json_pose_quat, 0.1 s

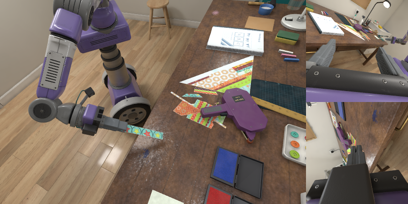R -24 -756 111, 80 -34 -49, -46 19 -87, 1. L 458 88 218, 6 -100 -7, -94 -8 34, 94. Camera 29 -1038 564, 13 59 -80, 94 -34 -10
{"right": {"position": [-0.024, -0.756, 0.111], "rotation": [0.278, -0.478, 0.720, -0.420], "gripper": 0.001}, "left": {"position": [0.458, 0.088, 0.218], "rotation": [0.546, 0.610, -0.403, 0.408], "gripper": 0.094}}

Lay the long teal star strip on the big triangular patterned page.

{"right": {"position": [-0.018, -0.754, 0.123], "rotation": [0.280, -0.486, 0.716, -0.416], "gripper": 0.000}, "left": {"position": [0.457, 0.088, 0.218]}}
